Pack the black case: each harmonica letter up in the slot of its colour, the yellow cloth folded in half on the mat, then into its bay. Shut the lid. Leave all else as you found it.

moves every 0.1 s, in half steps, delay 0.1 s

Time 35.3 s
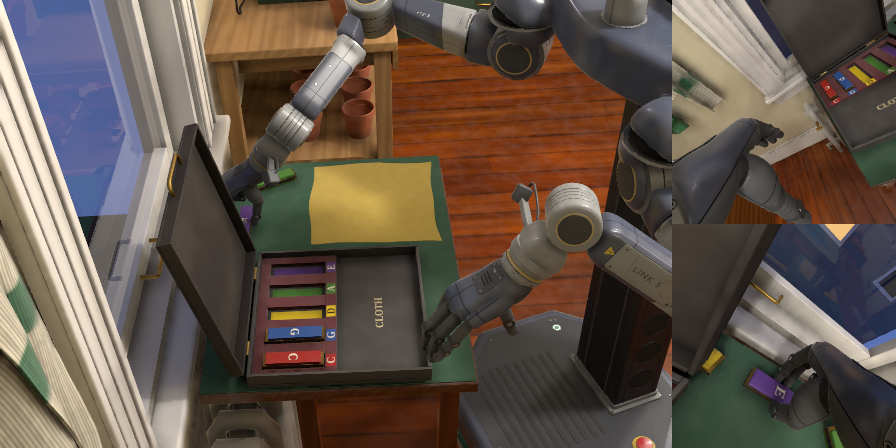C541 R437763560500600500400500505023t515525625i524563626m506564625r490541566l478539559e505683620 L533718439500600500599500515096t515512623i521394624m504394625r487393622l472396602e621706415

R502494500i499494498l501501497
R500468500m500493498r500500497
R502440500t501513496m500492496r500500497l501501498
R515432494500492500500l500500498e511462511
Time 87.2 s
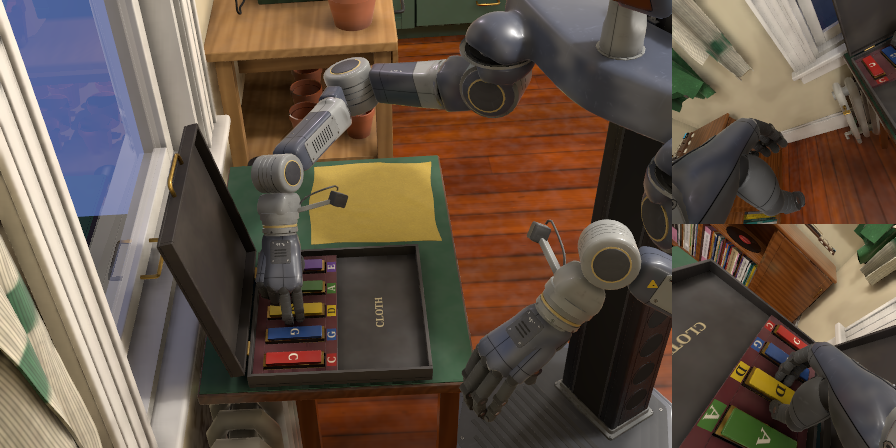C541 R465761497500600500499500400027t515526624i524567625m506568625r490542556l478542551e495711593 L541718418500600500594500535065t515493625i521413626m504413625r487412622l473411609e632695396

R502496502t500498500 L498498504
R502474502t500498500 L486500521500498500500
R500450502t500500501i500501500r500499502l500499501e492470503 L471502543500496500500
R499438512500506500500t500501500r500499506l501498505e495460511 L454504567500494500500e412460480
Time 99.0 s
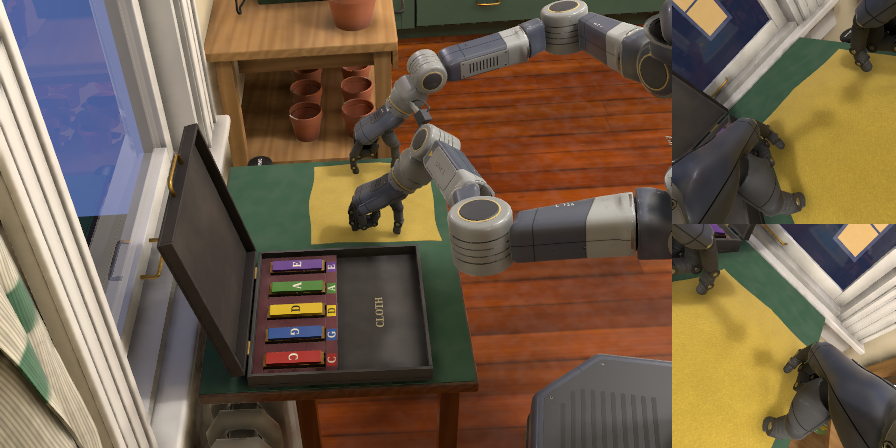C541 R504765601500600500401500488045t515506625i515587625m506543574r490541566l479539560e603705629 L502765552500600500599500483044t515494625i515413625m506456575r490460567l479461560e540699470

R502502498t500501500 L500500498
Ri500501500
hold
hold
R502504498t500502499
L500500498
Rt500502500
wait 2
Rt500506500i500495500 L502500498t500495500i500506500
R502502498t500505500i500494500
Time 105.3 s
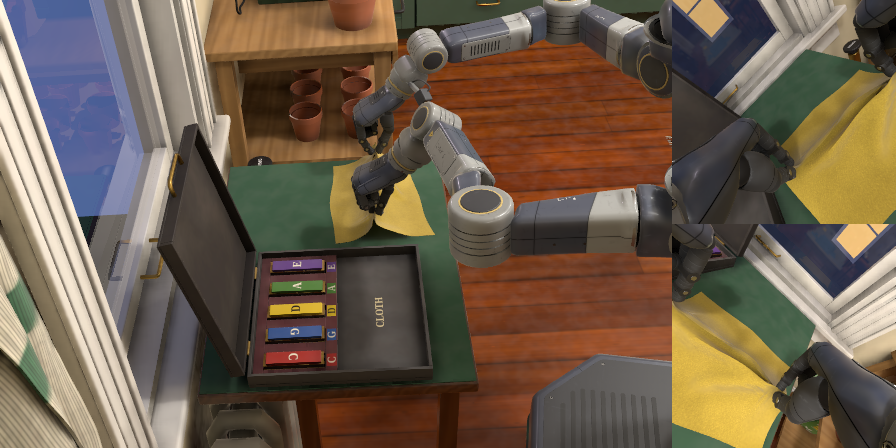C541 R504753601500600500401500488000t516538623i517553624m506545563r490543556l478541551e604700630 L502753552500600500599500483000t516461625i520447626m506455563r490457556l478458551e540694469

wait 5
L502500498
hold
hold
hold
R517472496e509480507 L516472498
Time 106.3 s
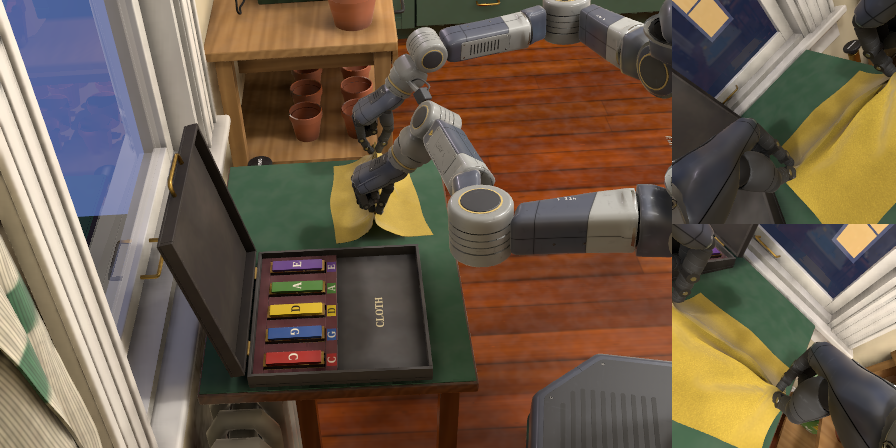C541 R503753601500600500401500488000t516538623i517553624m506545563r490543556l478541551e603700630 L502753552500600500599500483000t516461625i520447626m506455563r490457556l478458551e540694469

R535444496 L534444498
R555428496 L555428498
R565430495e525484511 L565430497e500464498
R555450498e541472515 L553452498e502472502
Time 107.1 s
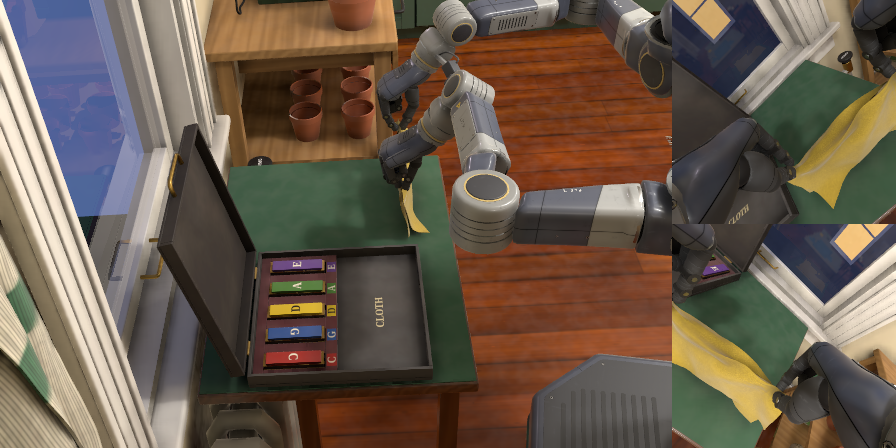C541 R515741600500600500401500488000t516538623i517553624m506545563r490543556l478541551e614692635 L514740552500600500599500483000t516461625i520447626m506455563r490457556l478458551e540686468

R440552497 L438552499e501528508
R442548497 L442548497e501524508
R442546499e449524470 L442548497e503524512
R442548499e449522466 L440548497
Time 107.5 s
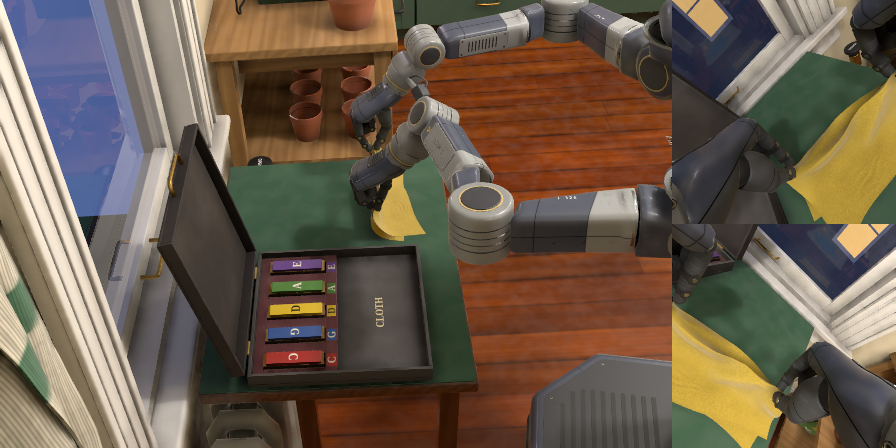C541 R501753600501600500401501488000t516538623i517553624m506545563r490543556l478541551e602699630 L500753552501600499599499483000t516461625i520447626m506455563r490457556l478458551e540693469

R442546499e450522462 L440544499
R450540498 L450540498
R456526499 L458530499
R464518498 L464518500
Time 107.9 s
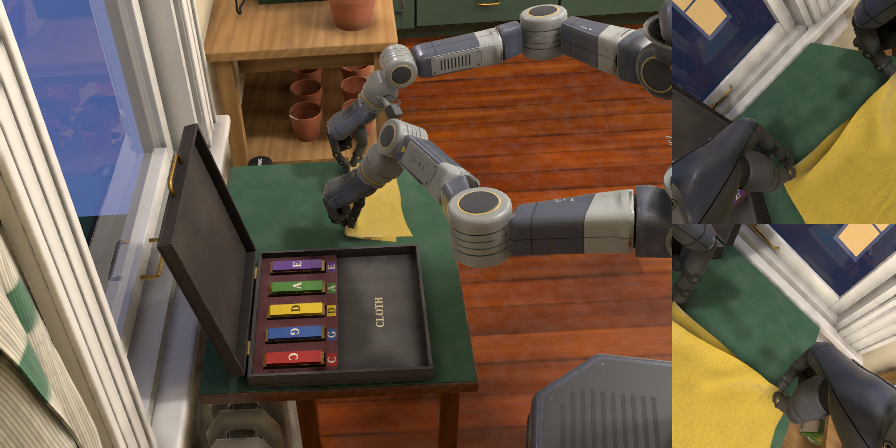C541 R489762601501600500401501488000t516538623i517553624m506545563r490543556l478541551e592703623 L488762552501600500599499483000t516461625i520447626m506455563r490457556l478458551e541698473

R472512499 L470510499
R484504498 L484504498
hold
Ri502489496
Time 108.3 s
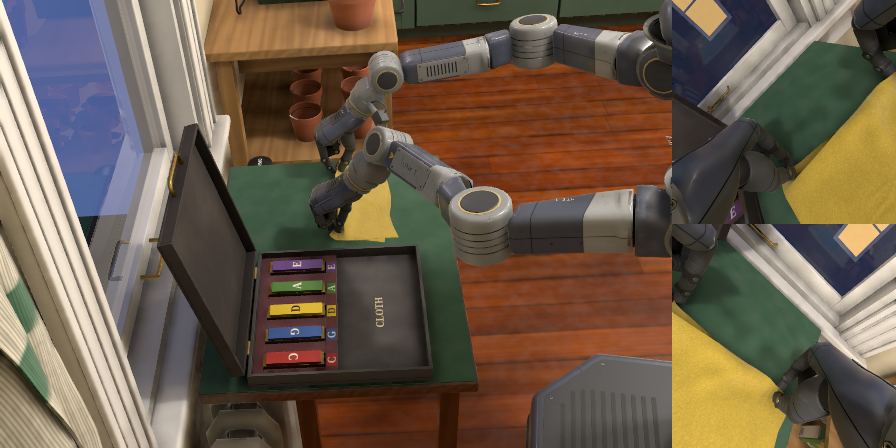C541 R483765601500600500401500488000t516538623i517553624m506545563r490543556l478541551e586705617 L482764552500600500599500483000t516461625i520447626m506455563r490457556l478458551e542700476

hold
Ri502490496
R500498498t500506498i501495498m500500502r500499502l500500501 L500500498t500489495i499512495m500501502r500501502l500501501
R498498498t499497500i499505500m500499504r500498505l501498505 L498500498t499502498i497499498m500500506r500501504l501501503
R496498498t499491501i498512501m500497508r500496507 L496500498t499510499i496488499m500501510r500503507l501502507
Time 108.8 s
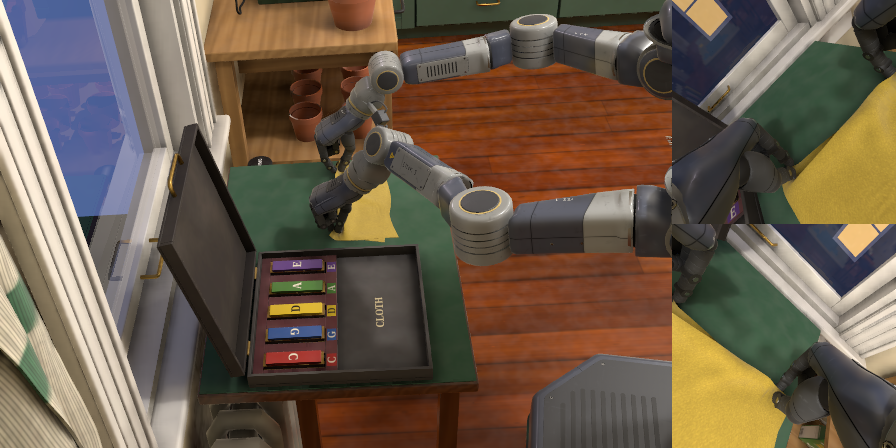C541 R483764601500600500401500488000t516538623i517553624m506545564r490543557l478541552e586705617 L482764552500600500599500483000t515461625i518447626m507456564r490458557l478459551e542700476

R496498498t499490501i498513501m500499509r500498507l501498506 L496498498t500511500i497487499m500501509r500502508l500502505
R496498498 L498496500t500510500i498488500m500500502l500501502
R498496500i499503500r500501503l500500503 L498496500t500504500i499495500m500500502l500500502
R498496498m500500502r500500502 L498498498i500499500
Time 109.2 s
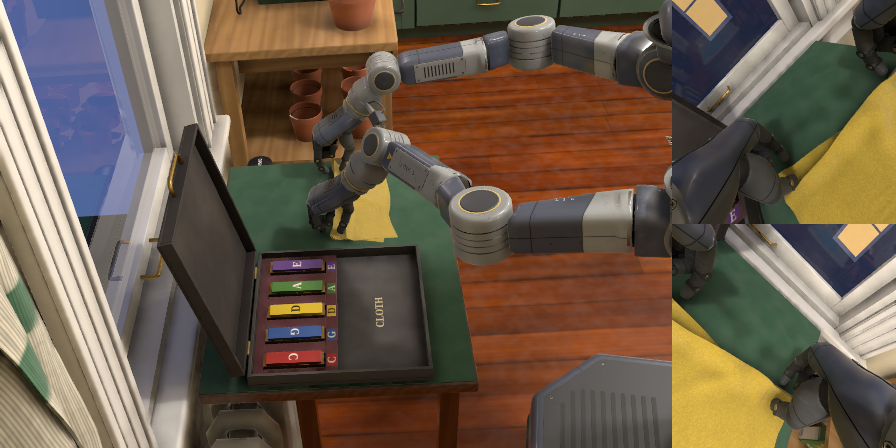C541 R482765601500600500401500488011t515529624i515566625m506543573r490540564l479539558e585706616 L481764552500600500599500483011t515471624i515435625m507456572r490460565l478461557e542701477

R498496498 L498498498r500500501
R498498498 L498498498l500500502
R498494498 L500494498
R500472498 L500474498
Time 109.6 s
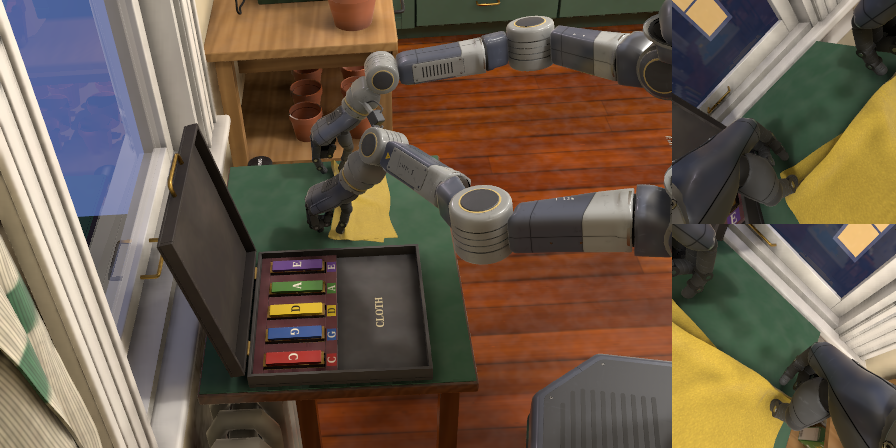C541 R481764601500600500401500488011t515528624i515565625m507543574r490540566l479539559e584705616 L480764552500600500599500483011t515472624i515434625m507456574r490460566l478461559e542701478

R506450499 L504450496l501500500
R530442499e525466529 L530440497e494468483
R559444497 L559444497e491464475
R577454499 L575456496
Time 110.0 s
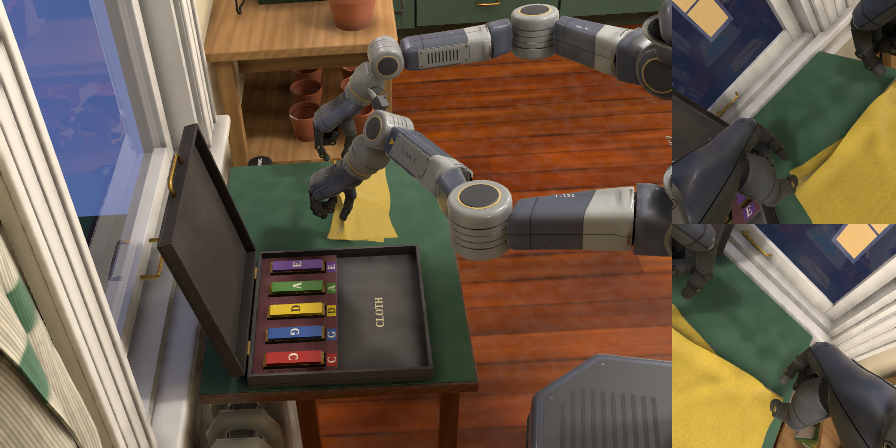C541 R485755601500600500401500488011t515528624i515565625m507543574r490540566l479539559e586701619 L484754552500600500599500483011t515472624i515434625m507456574r490460566l479461559e541696475

R581466497 L579466497
R567476496 L567476497
R547484497 L547484497
R525492497 L525492497
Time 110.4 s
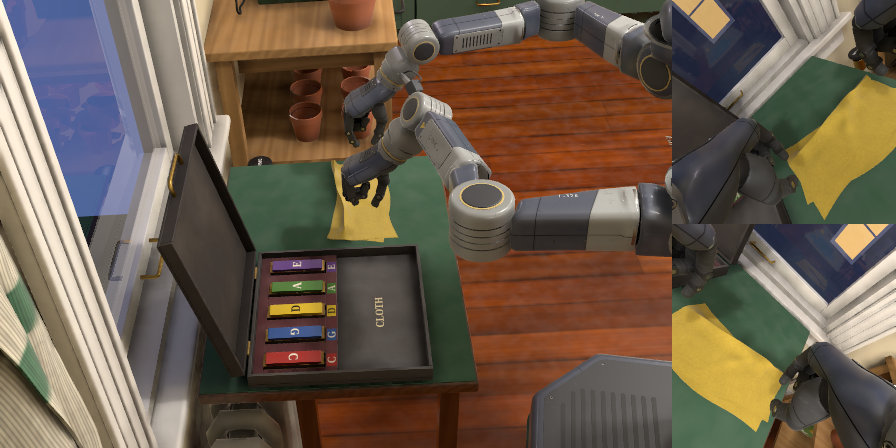C541 R500748600499600500401500488011t515528624i515565625m507543574r490540566l479539559e600697629 L499748552500600500599500483011t515472624i515434625m507456574r490460566l479461559e540692469

hold
R500498498500500500500
hold
R500502498t500504500i500497500 L502502498t500496500i500502500
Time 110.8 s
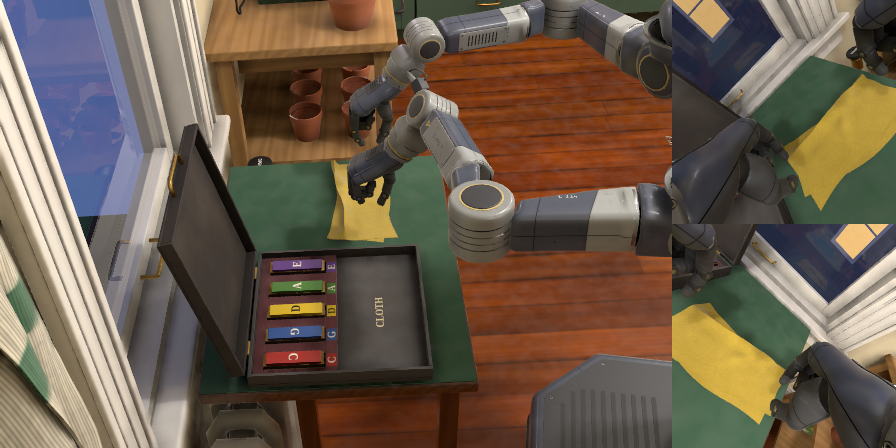C541 R502747600500600500401500488011t515528624i515565625m507543574r490540566l479539559e602697630 L501747552500600500599500483011t515472624i515434625m507456574r490460566l479461559e540691469

R496518502500498500500t501503500m500500499e493508495 L500520496500496500500i500503500e502506504
R489538505500494500500t501508498i501493498m500500498r500500498l500500498e487520490 L497540494500494500500e501514506
R485548508500492500500t500501500i500499500m500501500r499500500l500500501e485528488 L494550495500492500500t501500500i499500500e503524508
R485550506500492500500t500505499i501495499m500500499r500500499l500500499e485530486 L496550496502492500500t500496499i500504499m500500499r500500499l500500499e501526508
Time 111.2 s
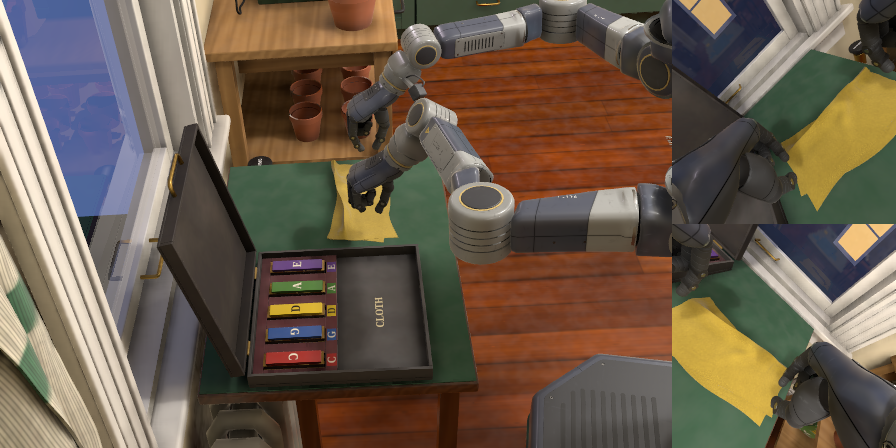C541 R500753601500600500401500485004t516533623i516561624m507543573r490540565l479539559e601699629 L500753551500600500599500486006t515468624i515437625m507456574r490460566l479461559e540693469

R492542503t500499501i500501501m500500501r500500501l500500501e489526489 L498542496t500499500i500502500m499500500r500499500l500501500
R498534500t500502500i500498500e493520491 L500532496500500502500t500498499
R500528498t499497501i499503501 L502528498t501493498i501506498m500500498r500499498l500500499
R500524500t500498501i500501501 L502526498t500500501i500501500m500500501r500501500l500500501
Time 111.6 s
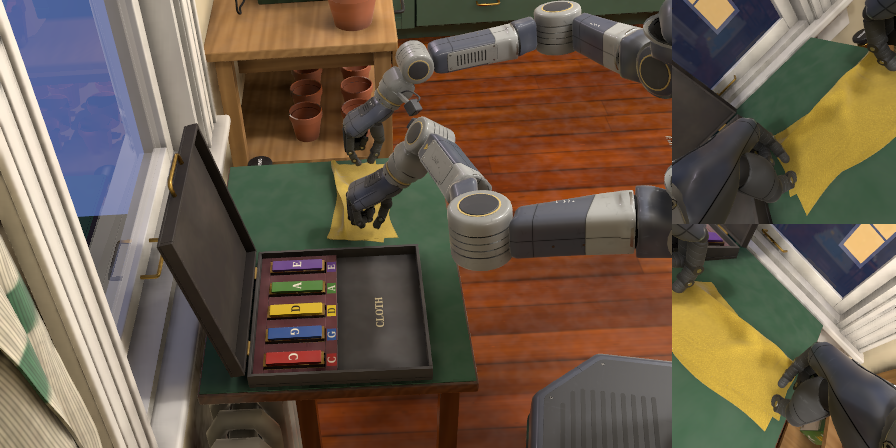C541 R498762602500600500402500483002t515534624i516560625m507543574r490540566l478539559e599704628 L500762551500600500599500489003t515466624i515439625m506457574r490459566l479461559e540697470

R500516498 L500516498t500496499i501504499m500500499r500500499l500500499
Lt500493498i501507498m500500497r500500497l500500498
Lt499504501i499498501m500500501r500500501l500500501
R502502498 Li499495502l500500501
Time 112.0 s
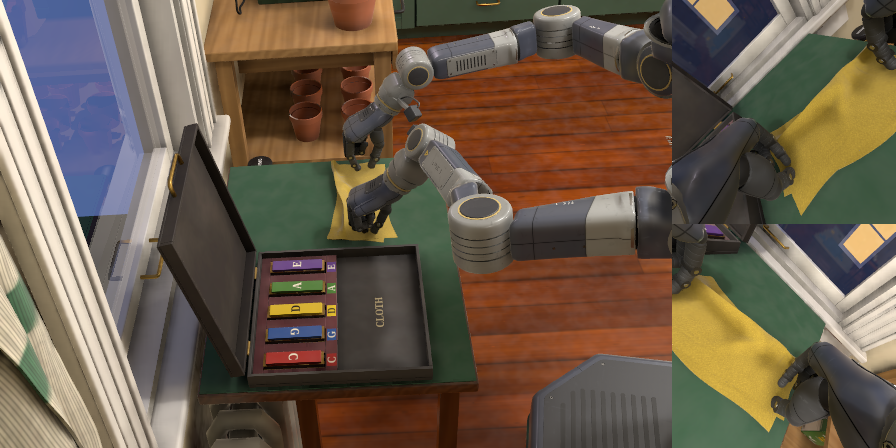C541 R498765603500600500402500483005t515532625i516561626m507543574r490540566l478539559e599706627 L500765551500600500599500489000t516460622i517445623m506457571r490459564l479461558e541699471

Ri499501500 Lm500500502r500500502
Lm500500501r500500501
R504500498 L504500498t500503500
R510500497 L510500499i499498500
R517502496i500500499 L518500500
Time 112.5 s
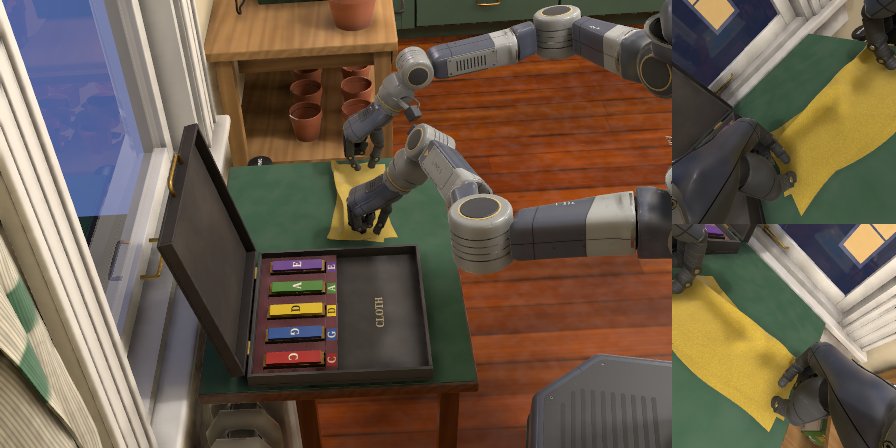C541 R498765602500600500402500483005t515533624i515561626m507543574r490540566l478539559e599706627 L500765551500600500599500489003t515467624i516440625m506457574r490460566l478461559e541699471

R519502494 L522500502
R521500494 L524500503
R521502494 L524500503t501500500
R519502494i500500501 L522500502t501497499i501504499
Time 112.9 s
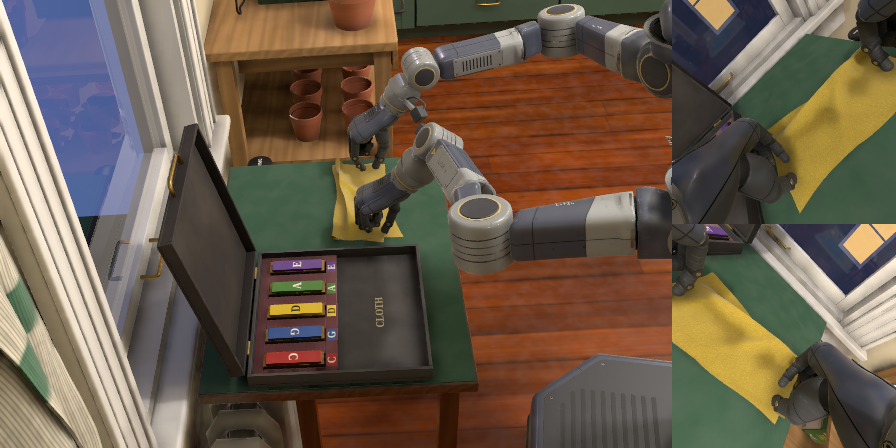C541 R501765602500600500402500483003t515534624i516561625m507543574r490540566l478539559e602707628 L504765552499600500599501489006t515468624i515438625m506457574r490460566l478461559e541700471

R519502494t501496500 L522500502t501492498i501509498m500500497r500500498l501499498
R519502494 L520500502t501487497i502513496r500500497
R515502496 L512500499t501488497i502511496m500500497l501500497
L504500498t499506502i499493502m500500502r500500501l500500502
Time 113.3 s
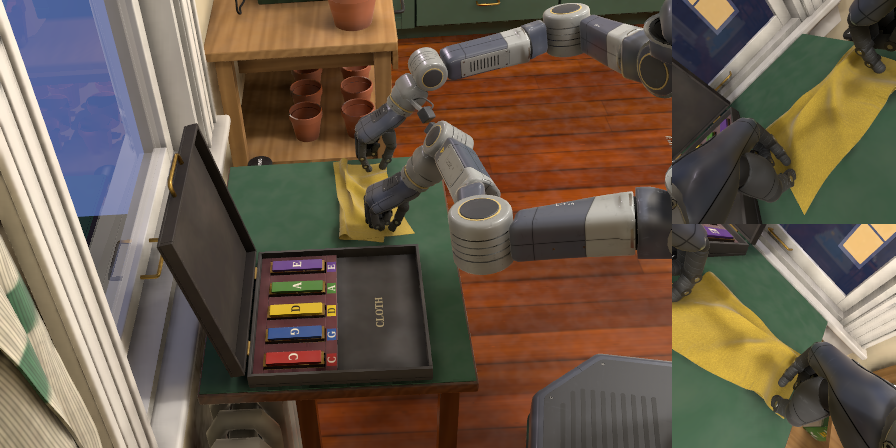C541 R505765601499600500402499483006t515532624i515562626m507543574r490540566l478539559e605707630 L508765552500600500599500489000t516462622i517446624m506457572r490460565l479460558e541700471

Rt499501500 Ll500500502
Ri500498499 Ll500500502
Li499494502
Lt500503500i499494501
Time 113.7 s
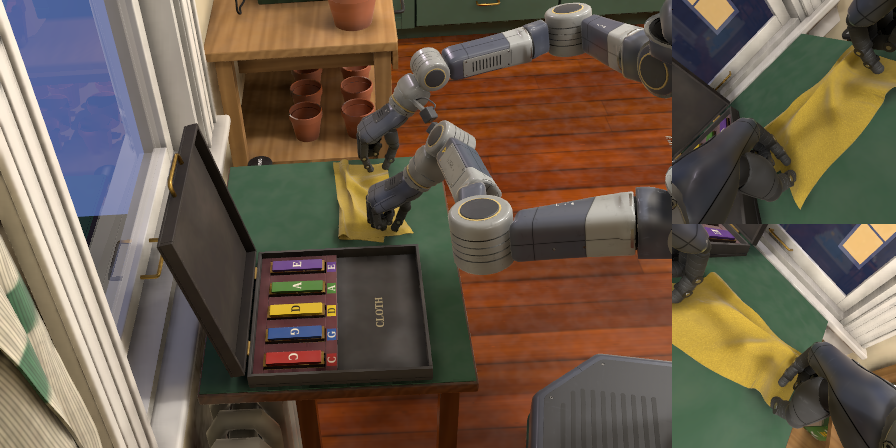C541 R505765601499600500402499483006t515531624i515562626m507543574r490540566l478539559e606707630 L509765552500600500599500489001t515466624i516442625m506457574r490460566l479461559e541700471

L500500498i499494501
Rt501503499i501496499 Li499494501
Rt501509498i501491498m500500497r500500498l501500498 Li499495501
Rt501513496i502487496r500500497 Lt500500501i499495501
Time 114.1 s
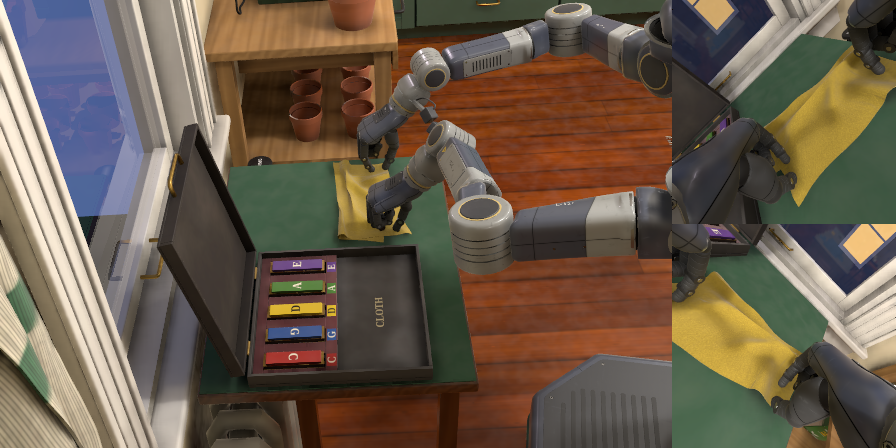C541 R505765601500600500402500483005t515532624i516561625m507543574r490540566l478539559e605707630 L509765552500600500599500489005t515468624i516440625m506457574r490460566l479461559e541700471

Rm500500497l501500497
Rt501505499i501496499m500500497r500500497 Lt500499500
R500494498t500503499i500498499l500500498 L500496498t500503500i498493501
R500478498t500500501i500501500m500500499r500500499l501500500 L500478498i498493501
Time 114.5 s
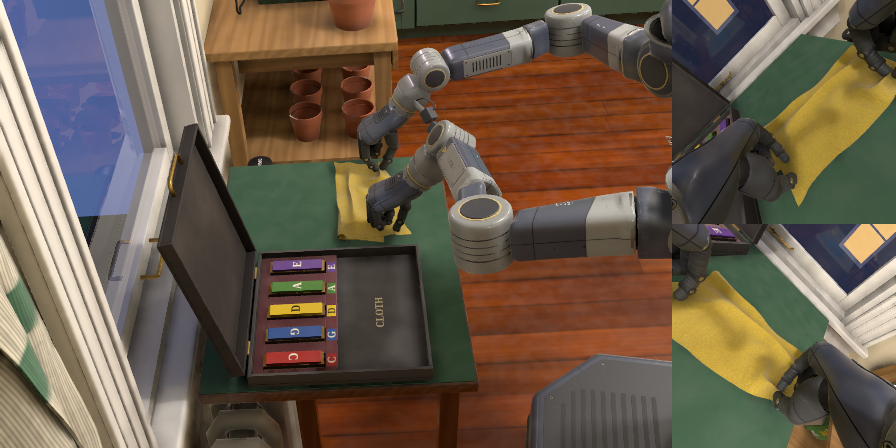C541 R506765601500600500402500483000t516538622i517553623m507543571r490540563l479539557e605707630 L509765553500600500599500489006t515468625i515438625m506457574r490460566l479461559e541700471

R498460498t500494501i499507501m500500502r500500502l500500502 L496460498
R488450499t499491502i498510502r500501504l500500502 L484450496t500501500i500501500
R474448497 L470446497i500504499e498474502
R456450497i499505501m499500502r500500502l500500502 L452450497e498472504
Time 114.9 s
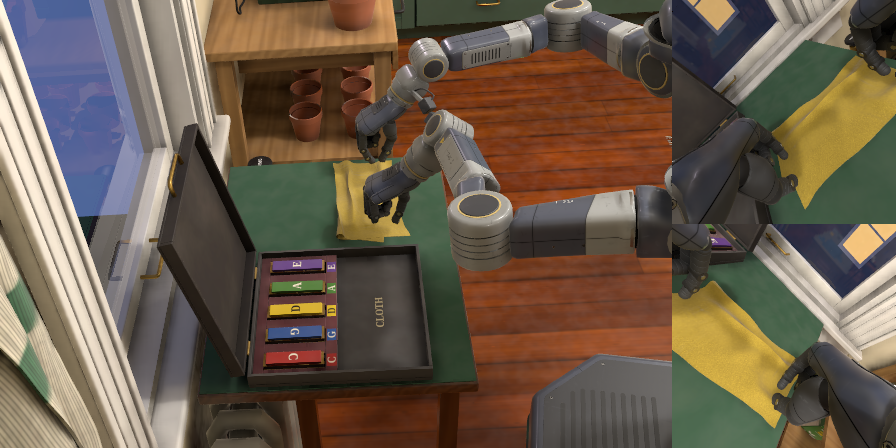C541 R504758601500600500402500483002t515534624i516559624m507543571r490540564l479539558e604704630 L507758552500600500599500489012t515471625i514432626m506457574r490460566l479461559e540697471

R446454498t500498500m499500502e448474476 L442454497i500502499e497476508
R452464499m500500502 L450464496
R468470498 L466470496
R488486497m500500501 L486486498
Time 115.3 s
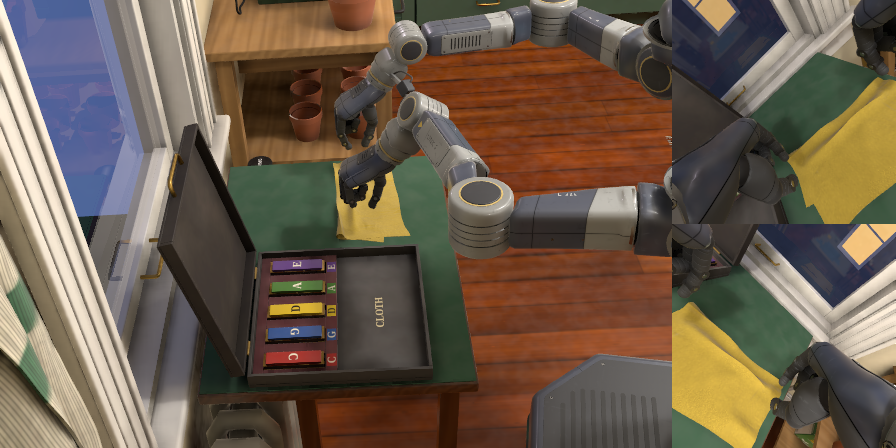C541 R494749601500600500402500483009t515530624i515564625m506544573r490540566l479539559e595698626 L495748552500600500599500489010t515471625i515436625m506457574r490460566l479461559e540692472

R498494498
hold
hold
hold
R504502498t500501500i500499500 L502502498t500499500
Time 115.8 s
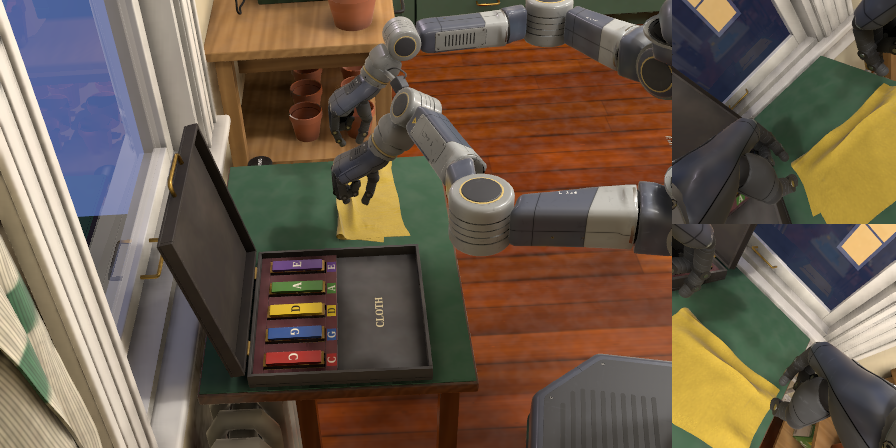C541 R492747601500600500402500483009t515529624i515564625m506543574r490540566l479539559e593698625 L493747552500600500599500489010t515471625i515436625m506457574r490460566l479461559e540691472

R512518497t500502499i500497499 L506520499t500497500i500501500
R521536496t501507498i501493498m500500498r500500499l500500499 L510540499500498500500t501493498i501506498m500500499r500500499l500500499
R525548495500498500500t500501500i500498500m500500501r499500500l501500500 L512548499t500498500i500501500m500500501r500500501l500500501
R525550495t501505499i501495499m500500499r500500499l500500499e515524506 L510548499t501494499i501505499m500500499r500500499l500500499e503522506
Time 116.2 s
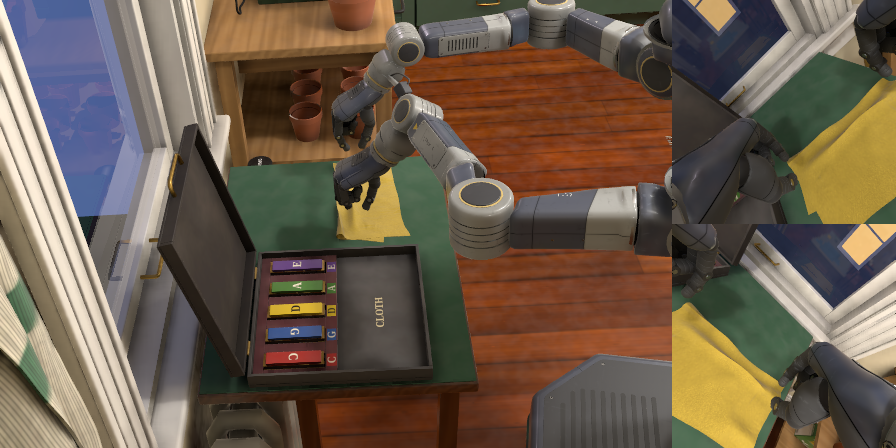C541 R494752601500600500402500483005t515532623i516561625m506543574r490540566l479539559e595700626 L494751552500600500599500489006t515468624i515437625m506457574r490460566l479461559e540694472

R519542496t500508498i501492498m500500497r500500497l500500497 L506542499t501491497i501508498m500500497r500500497l500500497e504518504
R509532495t500499501i500502501m500500501r500500501l500500501 L504534498t500501501i500500501m499500500r500500501l500500501e504518504
R504530496t500499501i500501501m500500501r500500501l500500501 L502528498t499500500i500499500m500500501r500500501l500500501e504518504
R502528498t499494502i499507502 L500526498500498500500t499506502i499494502l500500502e504516504
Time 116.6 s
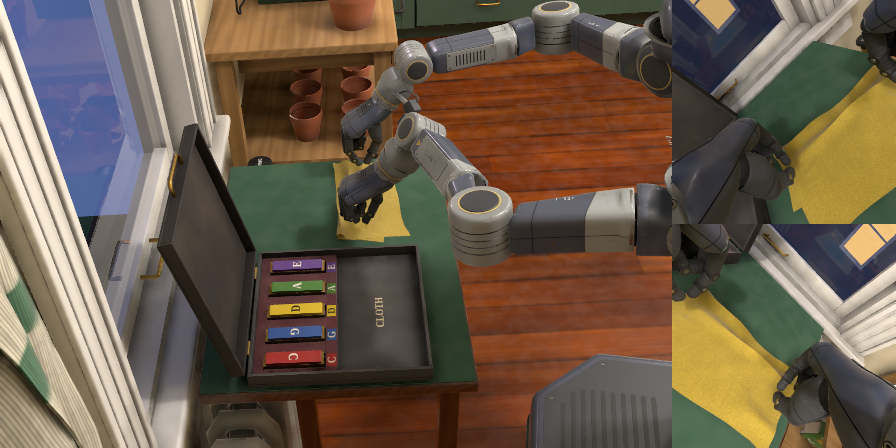C541 R497761600500600500402500482000t516538622i516555623m506543572r490540564l479539557e598704627 L496761553500600500599500490000t516461622i516444624m506457572r490460564l479461557e541698473

R502516498m500500501l500500501 L500514498t499504501i499498501e501504506
Le502504502
L502498498t500502500
hold
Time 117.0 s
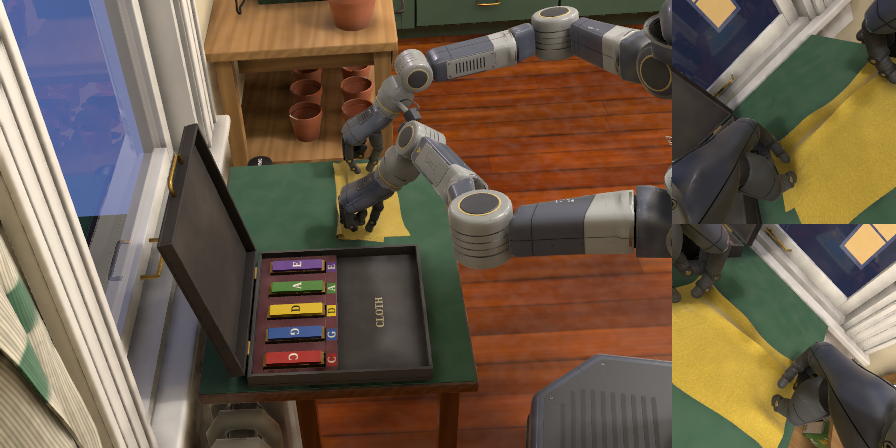C541 R498765600500600500402500482002t515534624i516560625m506543574r490540566l478539560e598706626 L496764553500600500600500491004t515467625i515438626m506457574r490460566l478461559e541700474

Rt500497501i499503501
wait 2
L500500498
Rt500497501 L496502498
R500500500 L490502499
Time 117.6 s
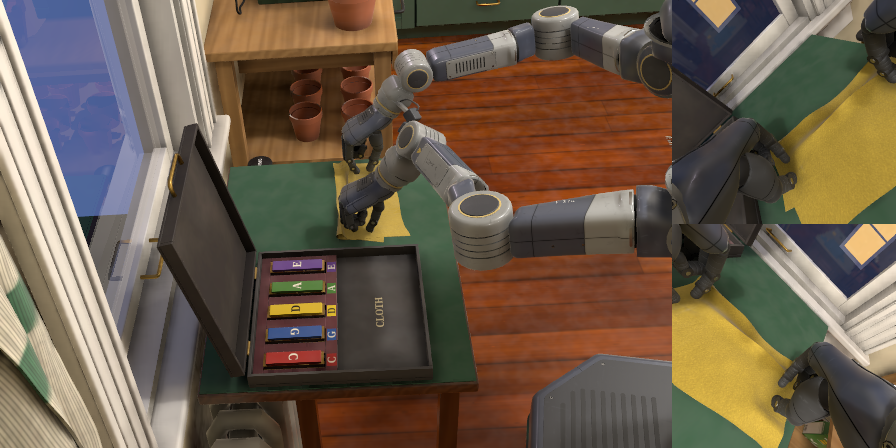C541 R497765600500600500402500482004t515533624i515561626m506543575r490540566l478539560e598706626 L496765553500600500600500491005t515468624i515439626m506457574r490460566l478461559e541700474

R498500500t500496501 L484502498
R498500500 L482504498
R498500500t500497500i500501500 L482502498i500498500
R496502500i500500499 L482502498
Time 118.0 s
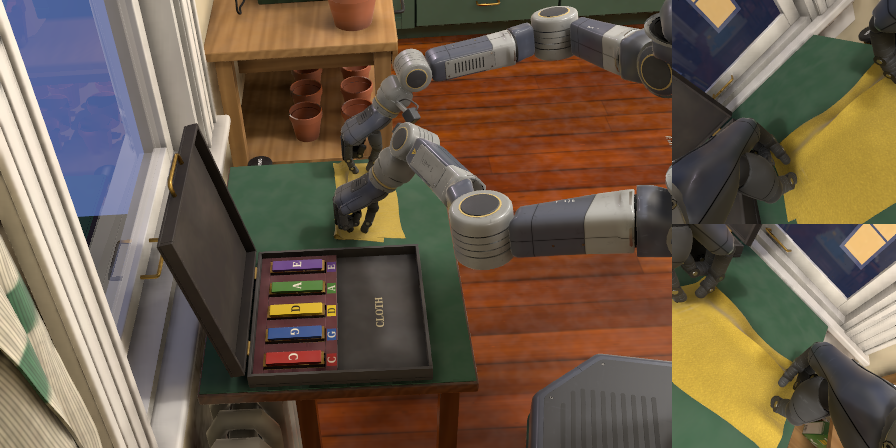C541 R497765600500600500402500482006t515532625i515562626m506543575r490540566l478539560e598706626 L493765553500600500600500490004t515468624i516441625m506457574r490460566l478461559e542701475

R496500500i500499500 L480502498i499496500
R498500500t499499500 L480502498i499496501
R498500500t499501500i500499500 L480502498t500498500
R498500500t499508498i501494498m500500498r500500499l501500499 L482502496t501498500
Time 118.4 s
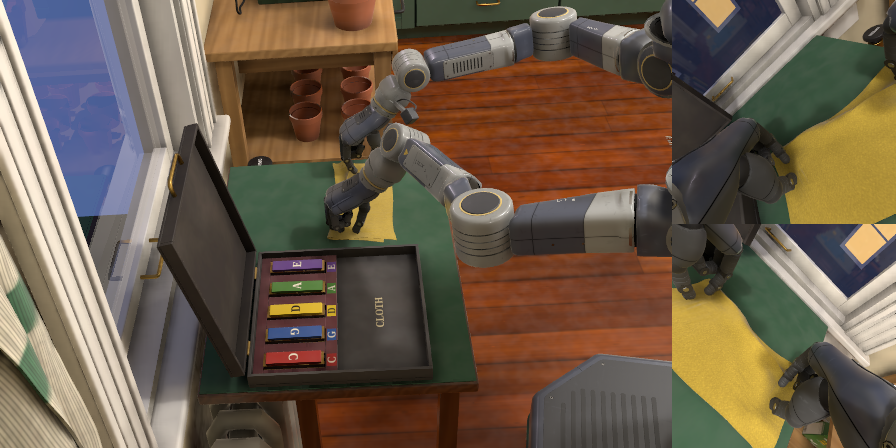C541 R496765600500600500402500482008t516529625i515561626m506543575r490540566l478539560e597706625 L488765553500600500600500490005t515469624i516439625m506457574r490460566l478461559e542701476

R498500502t500512497i502491497m500500497r500500497l501500497 L486502496t501493499i501505499m500500499r500500499l501500499
R498500500t500509498i501495498m500500497 Lt501488497i501510497m500500497r500500497l501500497
Rt500503500i500499500m500500497r500500497 L498502498t501492498i501506498
Rt499493502i498507502m500500502r500500502l500500502 Lt500497499i500502499m500500497r500500497
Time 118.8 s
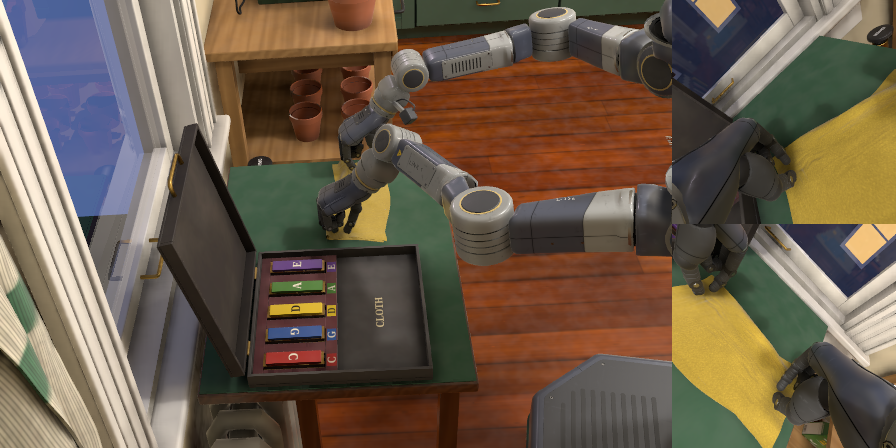C541 R496765600500600500402500482000t516538623i517554623m506543572r490540563l479539557e597706625 L485765553500600500600500491000t515463624i516443624m507456573r490460565l479461558e542701477

Rt499492502r500500502l500500502 Lt500501501i500498501m500500497r500500497l500500498
Rt499491502m500500502r500501503 Lt500502501i500497501m500500497r500499498l500499498
Rt500493502i500503501m500500501r500500502l500500501 Lt500503501l500499499
Rt500494501 Li499498501m500500501r499499501l500500501
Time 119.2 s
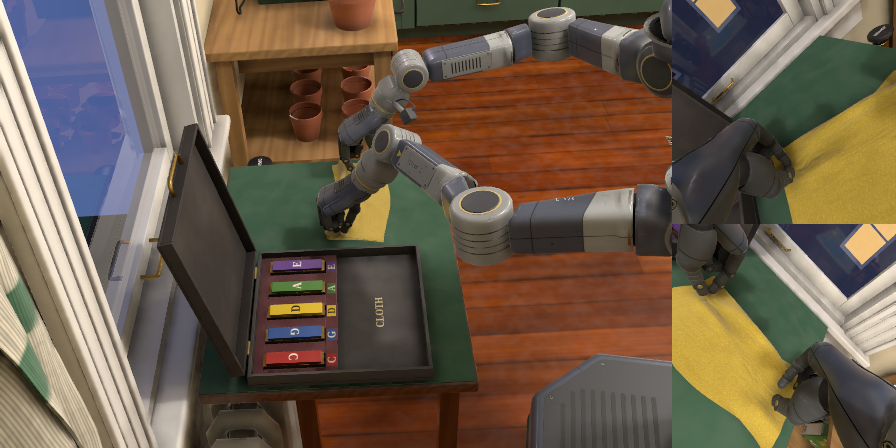C541 R496765600500600500402500482003t515533624i516559625m506543574r490540565l479539559e597706625 L485765553500600500600500491000t516460623i517445624m507456569r491460561l479460555e542701477

Li499498501
Lm500500502r500500502l500501502
Lm500500502
Lr500500502
R502490498t500495500i499503500 L502488496t500502501i500497501m500500502l500500501
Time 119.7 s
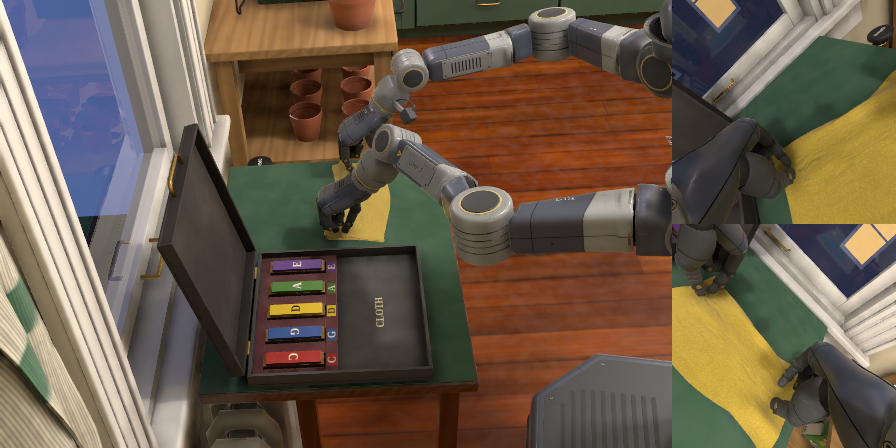C541 R496765600500600500402500482007t515530625i516561626m506543574r490540566l479539559e597706625 L485765553500600500600500490000t515462623i516444624m507456570r490459563l478461557e542701477

R502476498 L502468496t499505501i499495501m500500502r500500502l500500502
R502460498t500498500 L508454499t500507501i499494501m500500502r500500502
R502454498t500502500 L522448500t500507500i499494500m500500502
R502450500t500503500 L538448498l501500501
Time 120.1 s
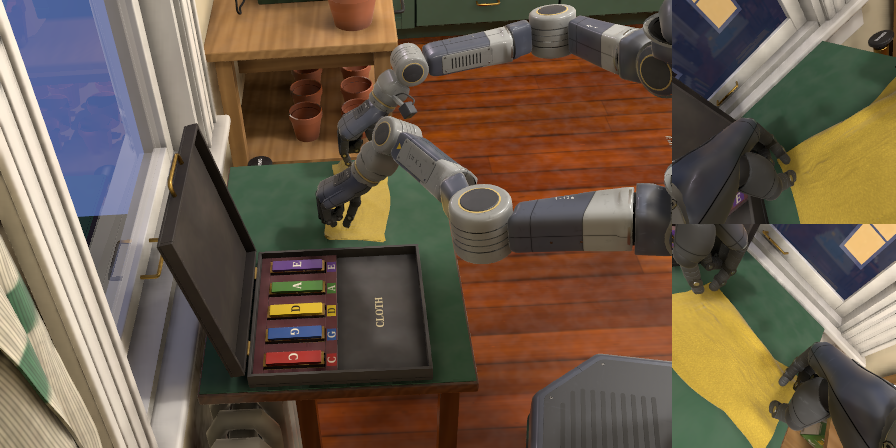C541 R496760600500600500402500482013t515526625i515564626m506543574r490540566l479539559e597704626 L486760553500600500600500491003t515466624i516440625m507456573r490459565l478461559e542699476

R504444502 L553448498t500502500e494470483
R506450503e501472506 L553456498
R504460500 L540468499
R502474500 L524482499
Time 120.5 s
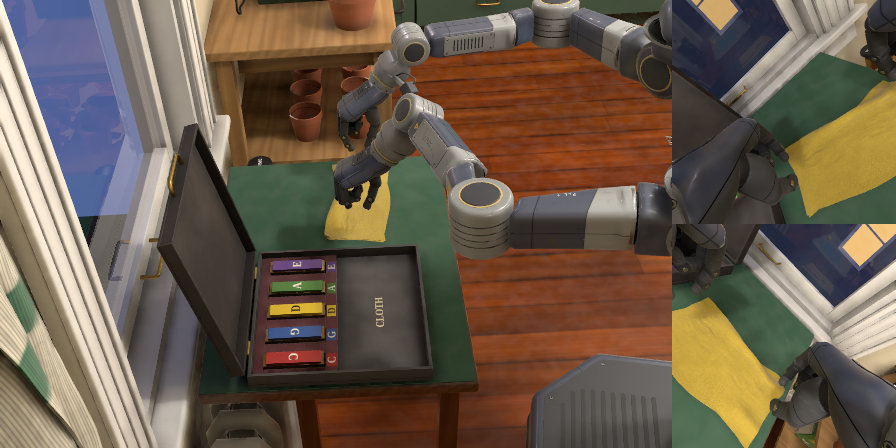C541 R496750601500600500402500482010t515529625i515564626m506543574r490540566l479539559e597699627 L495749553499600500600501491009t515471624i515436625m507456574r490459566l479461559e540693472

L510492499
hold
hold
R500502498t500501500 L498500498t500501500
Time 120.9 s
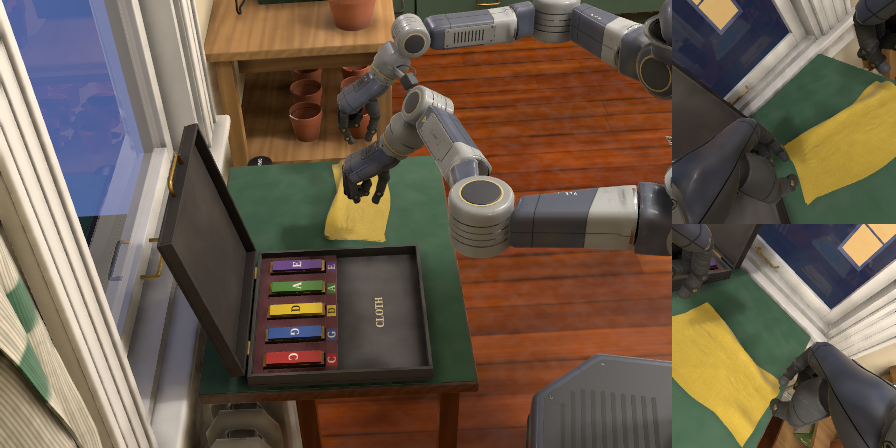C541 R496747602500600500402500482010t515529625i515564626m506543574r490540566l479539559e597697628 L498747553500600500600500491009t515471625i515436625m507456574r490459566l479461559e540692472

R486516498500506500500t500493500i500508500 L478514500502506500500t500509500i500491500
R470532501500512500500t500490500i500511500 L453530503500512500500t500510500i500490500
R455546503500516500500 L431542502500516498500
R451552505502518500500 L423548503500518498500
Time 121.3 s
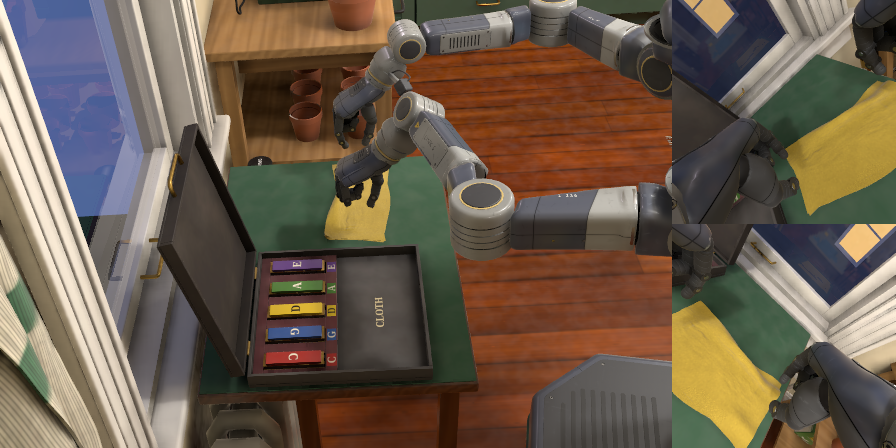C541 R493750602500600500401500486018t515524625i515570626m506543574r490540566l479539559e594699625 L493750553500600500599500486019t515477625i515429625m507456574r490459566l479461559e540694473

R464546502502514500500 L436546501500514500500
R480536500500508500500 L458540501502510502500e507518525
R494530499500504500500 L480534500
R500526498 L494530499
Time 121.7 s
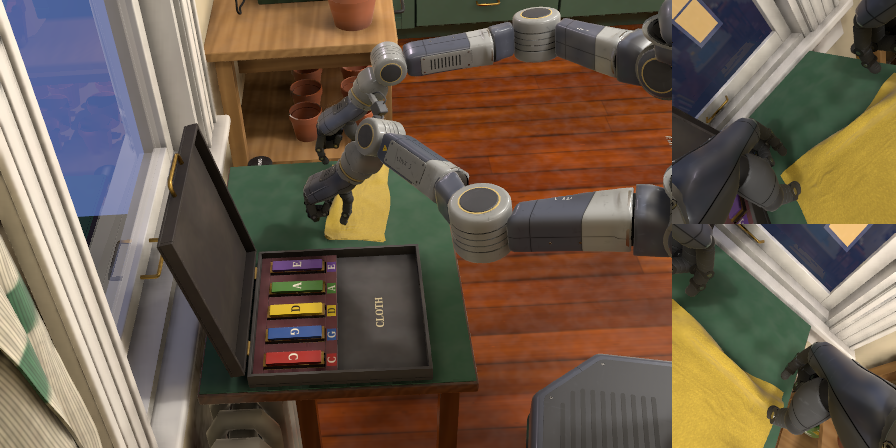C541 R484761603501600500400501496025t515519625i515575626m506543574r490540566l479539559e587703619 L479760554501600499597498476024t515480625i515426625m507456574r490459566l479461559e542700478

R502516498e496500496 L500520498
Re498494498
hold
hold
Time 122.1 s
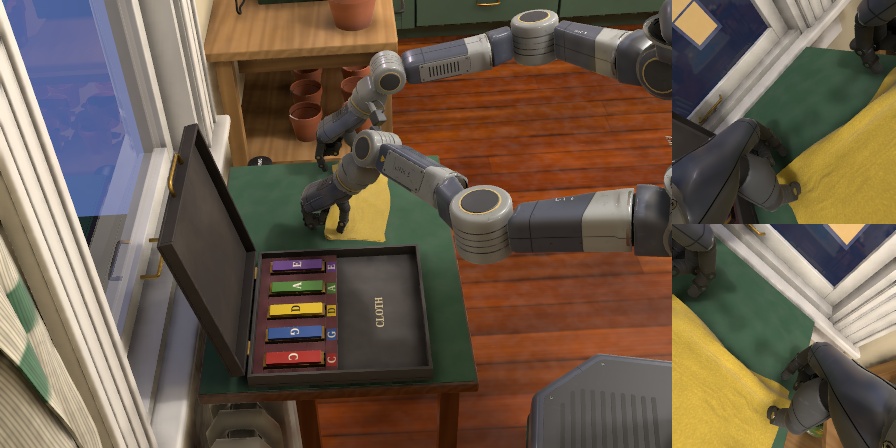C541 R484765603501600500400501497025t515519625i515575626m506543574r490540566l479539559e587704619 L478765554501600500597499475024t515481625i515426625m507456574r490459566l479461559e543702479

hold
R502500498 L502500498
R502502498
R502502498 L502502498
R502504498
hold
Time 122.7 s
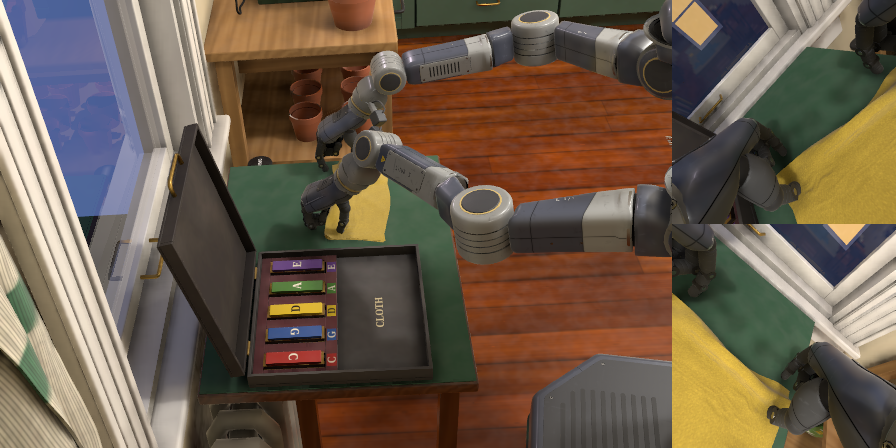C541 R484765603501600500400501497025t515519625i515575626m506543574r490540566l479539559e587704619 L478765554501600500597499475024t515481624i515426625m507456574r490459566l479461559e543702479

Rt500500499
Ri500499499
hold
R502504498t500505500i500495500 Lt500495500i500504500
R504504498t500504500i500496500 L504502496t500494500
R506504499 L506502497t500494500i500504500
R508504499t500504500i500495500 L506502497t500494500i500504500
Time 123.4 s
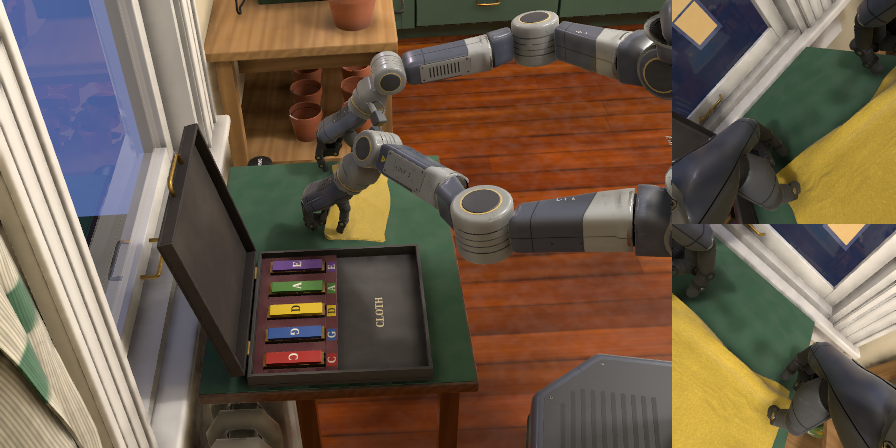C541 R484765603500600500400500497023t515521624i515574625m506543574r490540566l479539559e587704618 L479765554501600500597499475021t515479625i515428625m507456574r490459566l479461559e543702479

R508504499i500495500 L504502496t500495500i500504500
R508504499i500495500 L505502494t501494500i500504500
R508504499t500503501i500493500 L505502494t501494500i500504500
R510504499t500503500 L507502495t501494499i500504500
